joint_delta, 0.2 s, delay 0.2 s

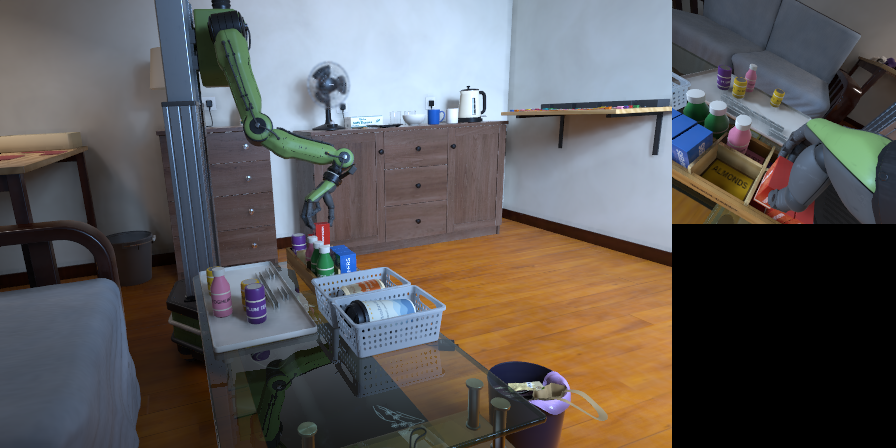R joints 8 17 65 -106 165, 313 -373 561, 5 -14 -99, -98 -18 -2, 42, tips 15 18 125, 23 75 125, 6 75 125, -11 43 56. Torso joints 636. Base. Camera 133 -1759 903, 16 96 -24, 98 -17 -4

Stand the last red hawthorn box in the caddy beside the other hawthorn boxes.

R547489339621493485t501511498i500494499m500494498r500500500
